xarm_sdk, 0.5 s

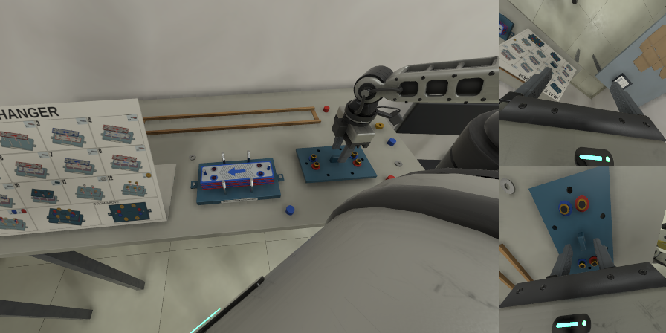R 270 -488 886, 0 0 -100, -86 51 0, 40. L 411 368 1352, 0 0 -100, 0 100 0, 110. Base. Head -36 52. Camera 101 -44 1329, 50 -36 -79, -59 -81 0
right.set_servo_cartesian([269.7, -488.3, 886.1, 179.8, 0.0, -120.9])
right.set_gripper_position(311)
left.set_servo_cartesian([410.7, 368.0, 1352.5, -180.0, 0.0, -180.0])
left.set_gripper_position(850)
base.move(0.0, 0.0, 0.0)
head.move(-36.1, 52.1)

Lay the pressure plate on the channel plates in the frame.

right.set_servo_cartesian([270.2, -488.6, 859.2, 179.9, 0.0, -120.9])
left.set_servo_cartesian([410.8, 367.9, 1352.5, -180.0, 0.0, -180.0])
